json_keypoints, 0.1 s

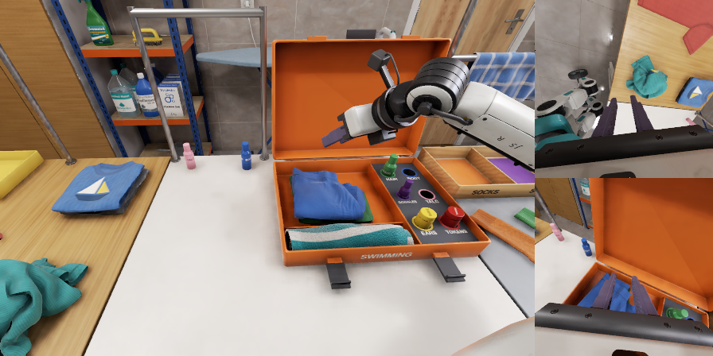R 543 -389 965, 71 -2 -71, -3 -100 -1, 35. L 353 355 1022, 14 -26 -96, 99 2 14, 31. Base. Head -24 40. Camera 148 -35 1269, 70 -31 -64, -41 -91 0
{"right": {"points": [458.5, -386.4, 1049.4, 544.4, -361.0, 964.8, 542.6, -416.4, 964.5]}, "left": {"points": [336.3, 386.3, 1136.2, 378.5, 356.0, 1025.1, 327.8, 354.8, 1018.0]}, "base": [0.0, 0.0, 0.000], "head": [-0.420, 0.698]}

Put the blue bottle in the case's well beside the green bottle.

{"right": {"points": [472.5, -352.7, 1049.0, 558.9, -329.6, 964.4, 555.7, -384.9, 964.1]}}
